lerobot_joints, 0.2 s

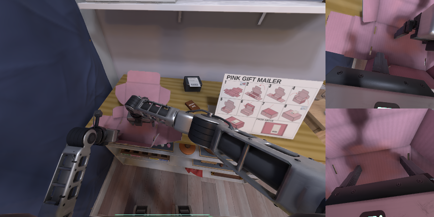R joints 55 -16 -76 47 39 -78 68, 473 114 816, 20 -2 -98, -9 -100 0, 110. L joints -12 11 1 125 14 -78 -2, 396 237 855, 55 -9 -83, -15 -99 0, 0. Torso joints 473. Base. Head 0 48. Camera 117 -1 1344, 67 0 -74, 0 -100 0
{"right_j1.pos": 54.9, "right_j2.pos": -15.6, "right_j3.pos": -76.3, "right_j4.pos": 47.1, "right_j5.pos": 39.4, "right_j6.pos": -78.4, "right_j7.pos": 67.7, "right_grip.pos": 100, "left_j1.pos": -12.0, "left_j2.pos": 11.3, "left_j3.pos": 0.7, "left_j4.pos": 124.6, "left_j5.pos": 13.7, "left_j6.pos": -78.1, "left_j7.pos": -2.3, "left_grip.pos": 0, "t1.pos": 472.8, "forward.pos": 0.0, "left.pos": 0.0, "turn_left.pos": 0.0, "pan.pos": 0.0, "tilt.pos": 48.0}

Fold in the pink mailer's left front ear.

{"right_j1.pos": 54.0, "right_j2.pos": -16.0, "right_j3.pos": -76.6, "right_j4.pos": 44.8, "right_j5.pos": 39.4, "right_j6.pos": -76.6, "right_j7.pos": 67.3, "right_grip.pos": 100, "left_j1.pos": -10.6, "left_j2.pos": 12.8, "left_j3.pos": 2.5, "left_j4.pos": 123.7, "left_j5.pos": 16.2, "left_j6.pos": -79.0, "left_j7.pos": -3.0, "left_grip.pos": 0, "t1.pos": 472.0, "forward.pos": 0.0, "left.pos": 0.0, "turn_left.pos": 0.0, "pan.pos": 0.1, "tilt.pos": 48.0}
